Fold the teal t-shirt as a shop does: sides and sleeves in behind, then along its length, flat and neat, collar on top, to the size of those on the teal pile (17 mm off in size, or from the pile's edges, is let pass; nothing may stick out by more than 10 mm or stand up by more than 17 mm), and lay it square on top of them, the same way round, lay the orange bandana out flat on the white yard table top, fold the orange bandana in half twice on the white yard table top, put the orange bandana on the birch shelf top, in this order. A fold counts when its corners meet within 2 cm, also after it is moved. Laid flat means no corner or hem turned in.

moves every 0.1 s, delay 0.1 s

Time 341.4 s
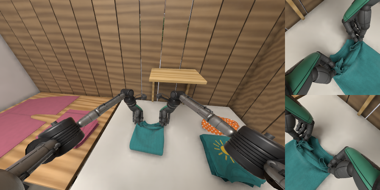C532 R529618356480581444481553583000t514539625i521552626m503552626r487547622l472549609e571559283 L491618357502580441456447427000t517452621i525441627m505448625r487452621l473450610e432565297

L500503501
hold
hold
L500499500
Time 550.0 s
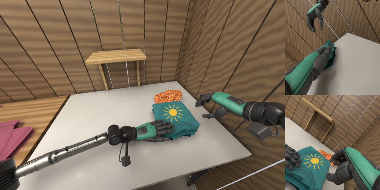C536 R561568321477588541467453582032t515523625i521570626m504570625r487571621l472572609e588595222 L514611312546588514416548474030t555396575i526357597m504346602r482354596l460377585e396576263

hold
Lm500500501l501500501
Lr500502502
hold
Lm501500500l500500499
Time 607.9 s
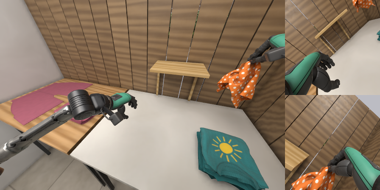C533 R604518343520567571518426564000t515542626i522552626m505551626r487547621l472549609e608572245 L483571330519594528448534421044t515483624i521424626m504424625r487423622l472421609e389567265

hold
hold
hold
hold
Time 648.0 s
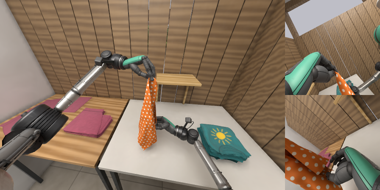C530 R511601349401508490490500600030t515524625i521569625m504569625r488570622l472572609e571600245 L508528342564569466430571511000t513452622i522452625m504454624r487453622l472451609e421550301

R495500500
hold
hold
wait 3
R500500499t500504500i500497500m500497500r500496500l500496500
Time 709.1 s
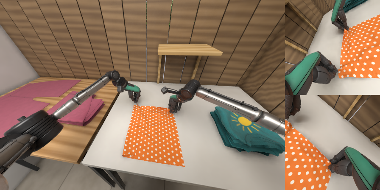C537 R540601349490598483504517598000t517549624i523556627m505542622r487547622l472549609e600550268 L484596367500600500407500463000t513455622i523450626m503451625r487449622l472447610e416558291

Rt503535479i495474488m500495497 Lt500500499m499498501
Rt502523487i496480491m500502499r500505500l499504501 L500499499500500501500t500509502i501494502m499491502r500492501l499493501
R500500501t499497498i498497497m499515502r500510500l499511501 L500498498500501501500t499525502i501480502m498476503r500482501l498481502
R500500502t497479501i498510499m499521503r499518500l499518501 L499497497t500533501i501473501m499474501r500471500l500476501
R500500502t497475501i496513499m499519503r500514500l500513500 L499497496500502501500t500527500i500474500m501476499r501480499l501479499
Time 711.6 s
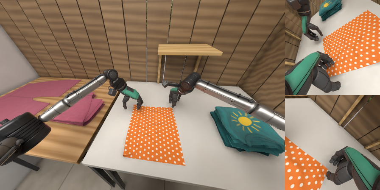C537 R543595359494599490501510599027t515526624i521567626m504568626r488568622l472570609e596548271 L481592347487599500402487488056t515488625i521418626m504418625r487417622l472415609e408557288

R485491480502498499500 L499500487500505502500
R483493476502498499500e507497495 L498501487499505502500
R481494473501498499500e507497495 L499501487499505502500
R481495473501498499500e506498496 L499501487499504502500
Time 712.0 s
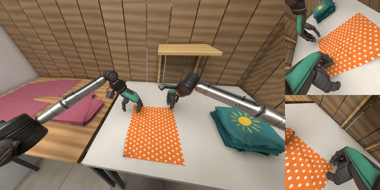C537 R537592351496600493498507600027t515526624i521567626m504568626r488568622l472570609e599548269 L480592342484599500401484495056t515488625i521418626m504418625r487417622l472415609e406557286

R482497474501498499500 L499501487500504503500
R484498475502498500500 L499501487500504503500
R485500476502498500500 L499501487500504502500e495496498
R486502477501497499500 L499502487499504502500
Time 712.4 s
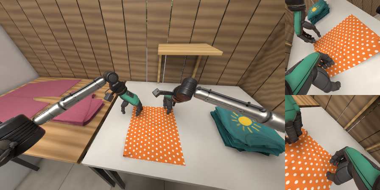C537 R530590340497600496496504600027t515526624i521567626m504568626r488568622l472570609e601547267 L480592337481598501402481500056t515488625i521418626m504418625r487417622l472415609e405557285

R486505477501498499500 L499501487499504502500
R486507477501498499500 L500502487499505502500
R487508478501498499500 L499502489500504502500
R488508480502498499500 L499501490500503502500
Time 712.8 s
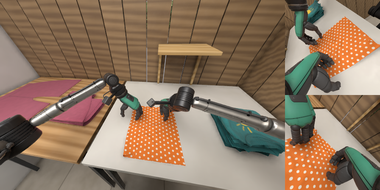C537 R524593331499600498493502600027t515526624i521567626m504568626r488568622l472570609e602549266 L480593332478598502403478507056t515488625i521418626m504418625r487417622l472415609e403556285

R490508482 L500501491500502501500
R492508485501499500500 L500501493499502501500
R494506489500499500500 L500501495
R495505492 L500500496500501500500
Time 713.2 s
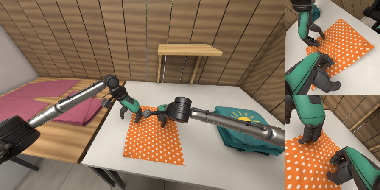C537 R521596325499600500491500600027t515526624i521567626m504568626r488568622l472570609e601552265 L479594329476597502403476510056t515488625i521418626m504418625r487417622l472415609e403557284

R497502496500499500500 L500500498500501500500
hold
hold
hold
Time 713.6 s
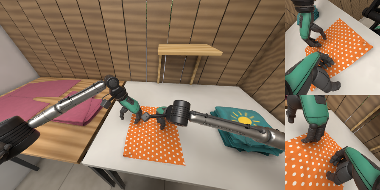C537 R520597323500600500490500599027t515526624i521567626m504568626r488568622l472570609e601553265 L479594328476597502404476511056t515488625i521418626m504418625r487417622l472415609e402557284

R501502500 L500501499
R500504500e500498501 L500503499500500499500
R500506499 L500506500500500498500
R500507500 L499508500500500496500
R500508500 L498509500500500496500
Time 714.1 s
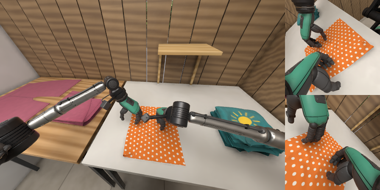C537 R520599323500600500490500599027t515526624i521567626m504568626r488568622l472570609e601552265 L479596328478597502403478511056t515488625i521418626m504418625r487417622l472415609e402557283

R500508500 L498509500499500496500
R500506499 L499507500499500496500
R500505499 L499506500500500496500
R500503500 L499504500500500497500
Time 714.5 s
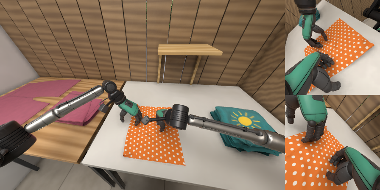C537 R520602323500600500490500599027t515526624i521567626m504568626r488568622l472570609e601554265 L479599328484599501402484511056t515488625i521418626m504418625r487417622l472415609e400559281

L498504500500500498500
Rm500499500 L496502500
L495501501
Ri501500500 L494500501
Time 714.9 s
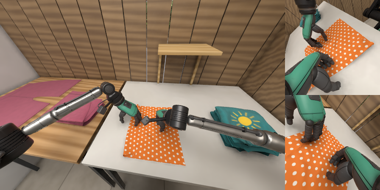C537 R520602323499600500490500599026t515526624i521567626m504567625r488568622l472570609e601554265 L478600328486599502402486511056t515488625i521418626m504418625r487417622l472415609e399559279

L492500501
Rm500501500 L490500501
Ri500501500 L489500502i499500499
L488500502
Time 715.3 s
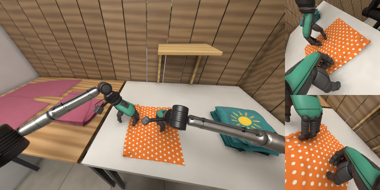C537 R520602323499600500490500599026t515526624i521567625m504567625r488568622l472570609e601554265 L475600329486599502402486511056t515488625i521418626m504418625r487417622l472415609e397559278

L488500502
Ri500501500m501501500 L490500501
L493500501
hold
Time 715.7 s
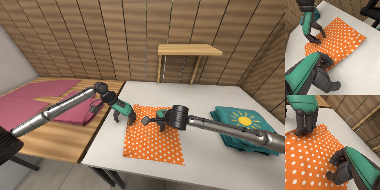C537 R520602323499600500490500599026t515526624i521567625m504567625r488568622l472570609e601554265 L470600329486599502402486511056t515489625i521418625m504418625r487417622l472415609e395558276

Ri500501500 L499500500
hold
Rm499500500
Rm499501500r500499500l500498500
Rt501505499i500498500m500499500r500495500l500495500 L499500500
Rt501508498i500496499 L497500501
L494500501
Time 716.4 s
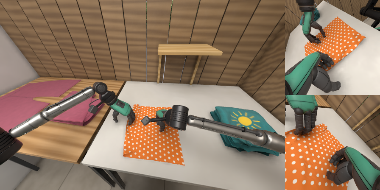C537 R520602323499600500490500599024t515528624i521567625m504567625r488565622l472567609e601554265 L470600329486599502402486511056t515489625i521418625m504418625r487417622l472415609e394558276

Rm500499500 L491500501
Rt499494502i500503501m499501501r500505500l500505500 L489500501
L488500502
L489500502
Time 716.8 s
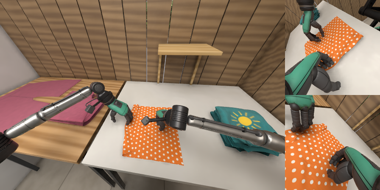C537 R520602323500600500490500599020t515530623i521565625m504567625r488565622l472567609e601554265 L466601330486599502402486511056t515489625i521417625m504418625r487417622l472415609e393557275

Ri500502501 L489500502
Rt500498501 L489500502
Rt500497501 L489500502
Rt500497500i500503500m500502501 L490500502
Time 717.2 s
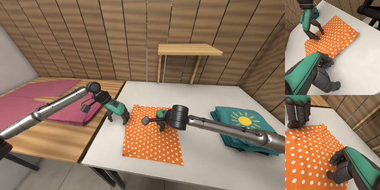C537 R520602323499600500490500599023t515528624i521566625m504567625r488568622l472570609e601554265 L462601331486599502402486511056t515489625i521417625m504418625r487417622l472415609e391556273

L489499502
L489499501
L490498501
Rt501500500 L492496502
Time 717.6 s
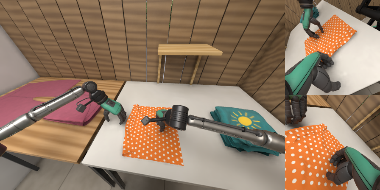C537 R520602323500600500490500599027t515525624i521568625m504567625r488568622l472570609e601554265 L457600331486599502402486511056t515489625i521417625m504418625r487417622l472415609e389555272

Rt500501500 L492493502
L493491501
Rm501502500 L494489501
Ri500500501 L495489501
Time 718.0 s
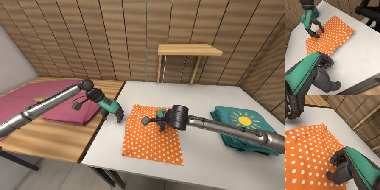C537 R520602323500600500490500599027t515526624i521568625m504567625r488568622l472570609e601554265 L454598332486599502402486511056t515489625i521417625m504418625r487417622l472415609e388554271

Ri500499500 L496491501
Rm500501501 L498494500
Rm499499500
hold
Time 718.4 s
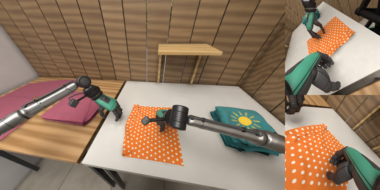C537 R520602323499600500490500599027t515526624i521568625m505568625r488568622l472570609e601554265 L453594332486599502402486511056t515489625i521417625m504418625r487417622l472415609e388552270

hold
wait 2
R501502499 L500501500e500496500
Rm500499500 Le501493500
Re498493497 Le502491498
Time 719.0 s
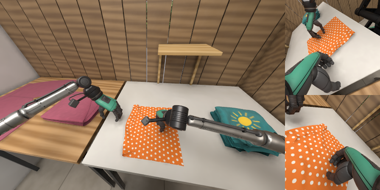C537 R520603323499600500490500599026t515526624i521568625m504568625r488568622l472570609e601554265 L453595332486599502402486511056t515489625i521417625m504418625r487417622l472415609e388553271

R500503500e497490496 L500501500e503491498
Re496488495 Le504488497
Re495486493 Le504486497
R500503499e495485493 Le505485496
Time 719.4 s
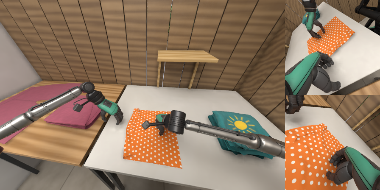C535 R520609326500600500490500599026t515526624i521567625m504567625r488568622l472570609e601557266 L453602335486599502402486511056t515489625i521417625m504418625r487417622l472415609e389555273

Rt501501500i501500501m500501501e494485493 Le505485496
Re494485493 L500501499e505484496
Re493485494 Le506484497
R500503499e493485494 L500500500500500500500e506484497
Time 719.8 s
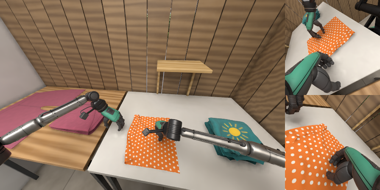C533 R521619331500600500490500600025t516527624i521567626m504567626r488568622l472570609e599561267 L454612339486599502402486511056t515489625i521417625m504418625r487417622l472415609e391559276

Rt499499500e493486495 Le506486498
R499502499i500501500m501501500e494488496 L500500500e505487498
Re495490497 Le504490498
Ri500501499e496492497 L500499500e503492498
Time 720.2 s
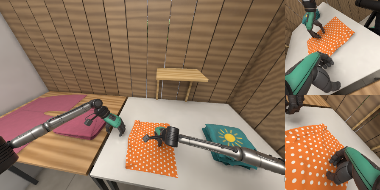C531 R521628334500600500490500600026t515526624i521567626m504567626r488568622l472570609e598564269 L454621343486599501402486511056t515489625i521417625m504418625r487417622l472415609e394563278

R500501500 Le502494499
hold
R500501500m499500500
hold
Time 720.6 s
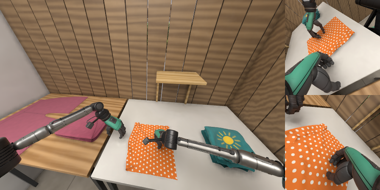C531 R522632335500600500490500600026t515526624i522568625m505567625r488568622l472570609e597564269 L455625344486599501402486511056t515489625i521417625m504418625r487417622l472415609e395563279

hold
hold
R501499500500499500500t501498500i499502500m500503500r500502500l500502500 L503498501t500497500i500504501m500504500r500504500l500505500
R501496499500498500500 L506497502500499500500t500491500i500510501m500509500r500510500l500510500
R501491499500497500500 L509496503500498499500t500488500i501512500m500512500r500512500l500512500
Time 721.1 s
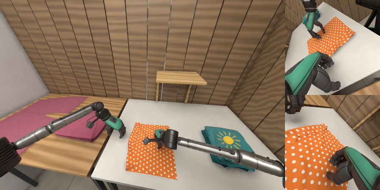C531 R522632335500600500489500599028t515525624i521569625m504569625r488569622l472571609e597564269 L455624344486599501402486511053t515487625i520420625m504420625r487419622l472418609e395563279

R501488499500496500500 L511496503500497499500t500497500i500502500m500501500r500506500l500504500
R502487497500494500500 L513495504500496499500t501485497i500508498m500504499r500504500l500504500
R503488495500494500500m500499500 L515495505501496500500t500498500i500503500m500503500r500502500
R506489491500494500500 L518494506501495499500t501492498i500505499m500503499
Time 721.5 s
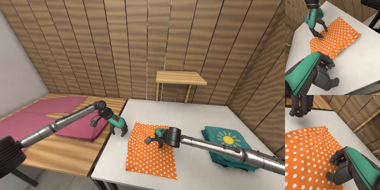C531 R522627334500600500483500599031t515524624i521569625m504570625r488570622l472572609e599562268 L460623345487599501401487507031t515474624i521430625m504427625r487429622l472427609e397564280

R508490486500494500500 L521494506500495499500t501482495i500510498m500506499
R510491479500493500500 L523493507500494499500t500499500i500501500m500500501
R512492475500493500500 L525494507501494499500t500494499i500503500m500502500
R513493473500494500500 L527494507501493499500t499513503i500494502m500499501
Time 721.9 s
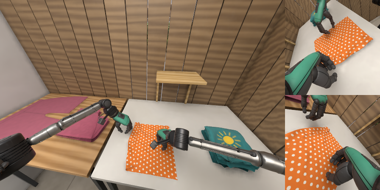C531 R526624327500600500474500597030t515524624i521570625m504569625r488570622l472572609e605559264 L468620348488599500401488499017t516465622i521436624m504431625r487430622l472428609e401565283

R513494473500494500500e519489480 L529494508501493499500
R510496475500494500500 L530495509501493498500
R508497479499494500500 L530496508501493498500
R506500482499493500500 L530498507500492498500
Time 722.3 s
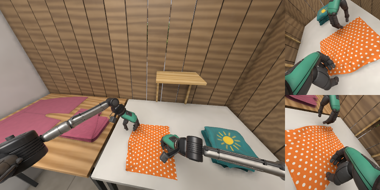C531 R530622317500600501466499594030t515524624i521570625m504569625r488570622l472572609e612556256 L480619352490600500401490489029t515475624i521431626m504431625r487430622l472428609e407566287

R505500485500493500500 L530497507500492499500
R505500485500494500500 L530498508501492499500
R504499486500494501500 L531499507501493499500
R504500486499494501500 L530500507501493498500
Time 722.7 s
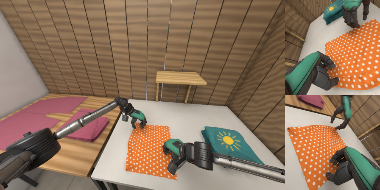C531 R532622311500600500458500591030t515524624i521570625m504569625r488570622l472572609e616554251 L492618355492600499403492478030t515476624i521431626m504431625r487430622l472428609e415568291

R503501487500494500500 L530501506501493498500
R503501488500494500500 L530501507501492498500e519500508
R502501489500494500500 L531502506501492499500
R502501491500495500500 L531502506501492499500
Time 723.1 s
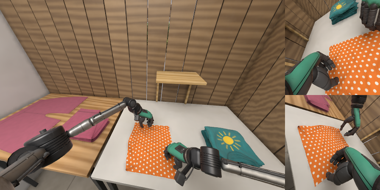C531 R534622305500600500450500587030t515524624i521570625m504569625r488570622l472572609e619553246 L505618358494600499405494468030t515476624i521431626m504431625r487430622l472428609e423569294

R502502492500496500500 L531503506501493498500
R502502492500496500500 L530504506501493498500
R501502493499496500500 L530505505501493498500
R501502494499496500500 L530505505501492499500
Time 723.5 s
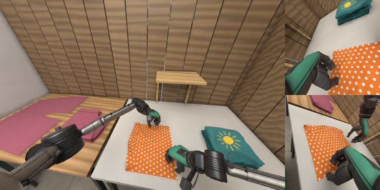C531 R534623302500600500445500583030t515524624i521570625m504569625r488570622l472572609e620552244 L517620360496600499409496459030t515476624i521431626m504431625r487430622l472428609e433569296

R501503496500496500500 L530506505501492499500
R501503496500496500500 L528506505501493499500
R500503496500497500500 L526506504501494499500
R500502497500497500500 L523505503501495499500
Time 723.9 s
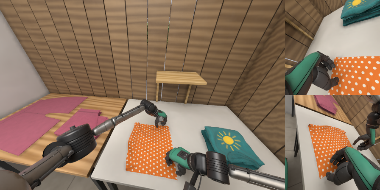C531 R535624300500600500440500580030t515524624i521570625m504569625r488570622l472572609e621551242 L529622362498600499414498450030t515476624i521431626m504431625r487430622l472428609e443569297

R500502497 L520505502501495499500
R500502498500498500500 L517505503501496499500
R500502498500498500500 L514504502501496499500
R500501499500498500500 L511503501
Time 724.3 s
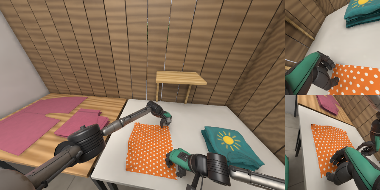C531 R535625299500600500438500578030t515524624i521570625m504569625r488570622l472572609e621551242 L537625363499600499417499444030t515476624i521431626m504431625r487430622l472428609e452569297

R500501499 L508503501500498499500
hold
hold
hold
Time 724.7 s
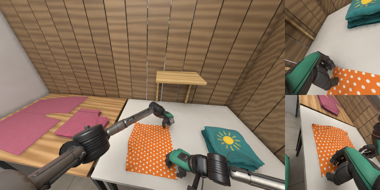C531 R535626299500600500437500577030t515524624i521570625m504569625r488570622l472572609e621551242 L540626364500600500418500442030t515476624i521431626m504431625r487430622l472428609e456569296

hold
R499501499 L501501500
R499503499 L501503501
R499506499 L501506502
R500507500 L500508502
R500508499 L500509502
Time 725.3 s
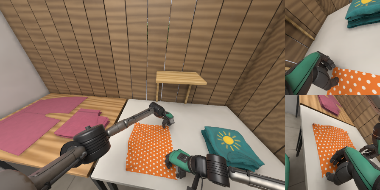C531 R534627299500600500437500577030t515524624i521570625m504569625r488570622l472572609e621552242 L540627364500600500418500442030t515476624i521431626m504431625r487430622l472428609e457569296

R500509499 L501508502
R499509499 L501508503
R499508499 L501508503
R499506499 L500506502
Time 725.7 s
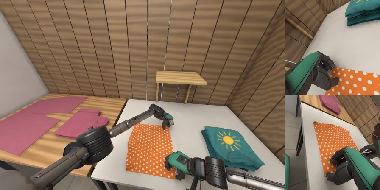C531 R534631299500600500437500577030t515524624i521570625m504569625r488570622l472572609e620554242 L541631365500600500418500442030t515476624i521431626m504431625r487430622l472428609e459569296

R499504499 L500504501
R499502500 Lm500499500
R500503500 L499504501i500498500
hold
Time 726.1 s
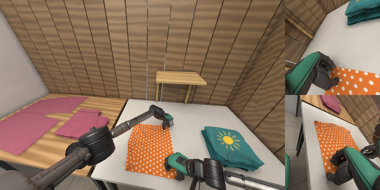C531 R534632299500600500437500577030t514524624i521570625m504569625r488570622l472572609e620555243 L541632366501600500418501442029t515476624i521432625m504432625r487430622l472428609e461569296

Rt501501500i500501500r500498500l500498500 Li500497500
Rt501505499i500499500m500499500r500495500l500495500 L499504500t500499500
R500502501t502515497i500493499m500497499 Lt500495500i500503500m500504500r500505500l501505500
R499502502t503527491i500487497m500493498e499498504 L497504499
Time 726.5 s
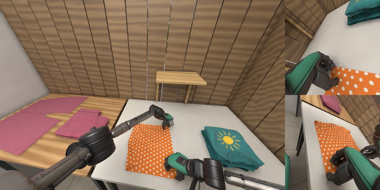C531 R534632299500600500437500577028t515526624i521569625m504568625r488567622l472569609e620555243 L541632366501600500418500442030t515476624i521431625m504431625r487430622l472429609e461569296

R499502503t504534485i500481494m500490497r500498500l500498500 L496504498m500504500r500505500l500505500
R499501503t503525488i500484495m501491498r500497500l500497500 L496504498t500495500i500504500m500504500r500505500l500505500
R498500503t502514493i500489496m501493498r500496500l500496500 L496504498m500504500r500505500l500505500
R498500503t498480509i500506503m500504503l500498500 L496504498t500496500i500504500m500504500r500505500l500505500
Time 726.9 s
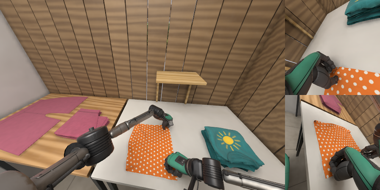C531 R533633299500600500437500577000t517552615i521558623m504558622r488563622l472565609e619554244 L540632366500600500418500442020t515471624i521436625m504437625r487437622l472436609e460570296

R497500503t498484509i500503503m499502504r500494500l500495500 L496504498t500496500i500504500m500504500r500505500l500505500
R498500503t498488507i500502502m499501503r500494500l500495500 L496504498t500496500m500504500r500505500l500505500
R498501503t500499502i500499501m500497501r500494500l501495500 L496504497t500496500i500504500m500504500r500505500l500505500
Rt500503501i500497501m500496501r500494499l501495500 L496504498t500496500i500504500m500504500r500505500l500505500
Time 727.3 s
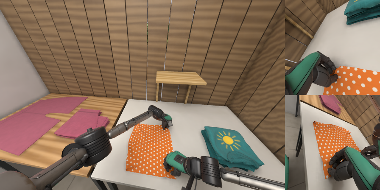C531 R532632301500600500437500577006t515538624i521559625m504558625r488557622l472559609e619555245 L539632365500600500418500442010t515466624i521440625m504442625r487443622l472442609e458570296

Rt500504500m500496500r500494500l500495500 Lt500496500i500504500m500504500r500505500l500505500
Rt500504500i500495500m500495500r500495500l500495500 Lt500496500i500504500m500504500r500506500l500505500
R500500501t500505500i500494500m500495500r500495500l500495500 L500500501500500500500t500496500i500504500m500504500r500506500l501505500
Rt500504500i500494500m500495500l500495500 Lt500496500i500504500m500504500
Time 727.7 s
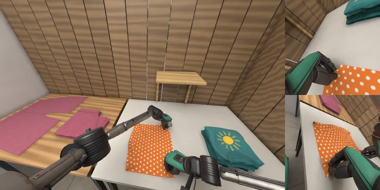C531 R532632301500600500437500577000t515542624i521555626m504553625r488550622l472554609e619555246 L539632364501600500418500442001t515462624i521445625m504447625r487450622l472448609e457571296

Rt500504500i500494499m500495500 Lt500495500i500504500m500505500
Rt501508498i499494498m500498499 Lt500494500i500505500m500505500l500501500
Rt502522491i498486495m501494497 Lt500498499i500506499m500505499
Rt505536481i497479490m501491494 Lt500494498m500502498
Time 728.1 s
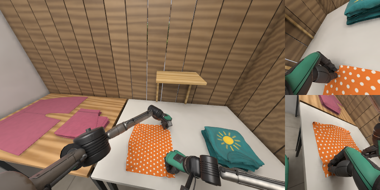C531 R532632301500600500437500577000t515543625i521552626m504549625r488547622l472549609e618555246 L539631365501600500418501442000t515462626i521447626m504449627r487453622l473451609e457571295

R500499500t506539477i498476488m501489494 L499501500t502477491i499512495m501507496
R500496500t506536478 L499498500t504463483i498518492m501510495
R499493500t506534479 L498494500t505456476i497522489m501513493
R498490500t506533480m501490494 L498489500
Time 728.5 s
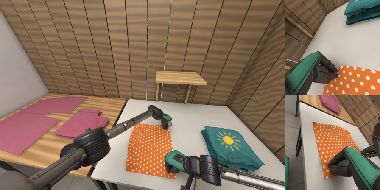C531 R532631301500600500437500577000t514549623i522551626m504549625r488547622l472549609e618554246 L538631364501600500418500442000t515461625i521448626m504449626r487453622l472451609e456571295

R497488500 L498487500
R497486500 L498486500
R498487501t502497501i499498499m501501500r500504500l500504500 L498488500
R498490500t502495501i500499499 L498490500
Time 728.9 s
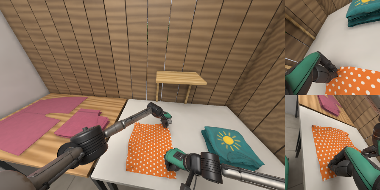C531 R531626301500600500437500577000t513549623i521551626m502548625r488547622l472549609e619553246 L537626364501600500418500442000t516461625i522448626m505449626r487453622l472451609e454570296

R499494500t502497500i500497499l500503500 L499493500
R499497500t501505497i500494498m501499500
Rt501504498i500495499
Rt500501499i500497499m500501500
